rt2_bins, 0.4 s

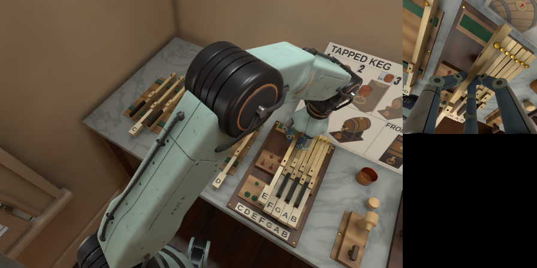R 386 -374 87, -2 7 -100, -37 -93 -5, 6, tips 0 -15 146, 5 8 143, -6 8 143. Base. Camera -52 -169 743, 54 12 -84, 17 -98 -2

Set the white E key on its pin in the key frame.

0 127 127 126 128 128 128 233 128 128 128 129 128 129 128 128 128 128 128 128
